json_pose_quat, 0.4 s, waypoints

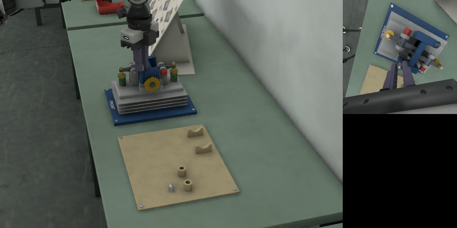R 743 130 1006, 0 0 -100, 95 32 0, 13. Base. Camera 82 -1001 1695, 47 69 -55, 83 -56 -1
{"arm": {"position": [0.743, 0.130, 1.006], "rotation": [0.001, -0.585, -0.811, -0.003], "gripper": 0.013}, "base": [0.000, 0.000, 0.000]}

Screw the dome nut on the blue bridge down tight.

{"arm": {"position": [0.744, 0.129, 1.007], "rotation": [-0.001, -0.891, -0.453, -0.001], "gripper": 0.000}}
